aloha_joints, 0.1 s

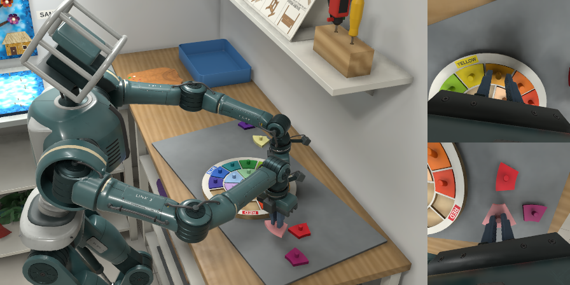R joints 77 20 -77 66 -104 84 -1, 592 -107 81, 10 10 -99, 70 -71 0, 11. L joints 82 11 -90 41 -98 75 26, 652 136 52, 14 -1 -99, -9 -100 0, 28. Torso joints 367. Base. Camera 322 -1343 1179, 5 83 -55, 100 -6 1
[1.427, 0.196, -1.576, 0.715, -1.702, 1.312, 0.446, 0.26, 1.344, 0.357, -1.348, 1.145, -1.820, 1.471, -0.016, 0.10, 0.367, 0.000, 0.000, 0.000]

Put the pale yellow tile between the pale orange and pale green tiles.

[1.449, 0.258, -1.570, 0.785, -1.696, 1.335, 0.446, 0.26, 1.365, 0.290, -1.361, 1.123, -1.804, 1.501, -0.109, 0.00, 0.367, 0.000, 0.000, 0.000]
